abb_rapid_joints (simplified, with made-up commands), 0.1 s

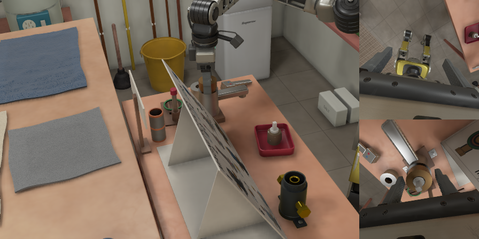R joints 57 104 -53 103 98 -92 -115, 299 -526 118, 0 0 -100, 89 45 0, 66. L joints 149 17 -97 94 -34 98 -103, 278 17 364, 0 0 -100, 0 -100 0, 110. Torso joints 377. Base. Camera 1319 50 855, -67 -45 -59, -51 86 -8
T_ROB_R: MoveAbsJ [56.6,103.7,-53.0,102.7,98.5,-92.5,-115.1], v10, fine, tool0;
T_ROB_R: g_MoveTo 65.8;
T_ROB_L: MoveAbsJ [148.6,17.0,-97.0,93.6,-33.6,97.7,-103.1], v10, fine, tool0;
T_ROB_L: g_MoveTo 110.0;
Set_torso [377.3];
Set_base [0.0,0.0,0.0];

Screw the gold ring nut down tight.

T_ROB_R: g_MoveTo 25.8;
Set_base [0.0,-0.1,0.0];
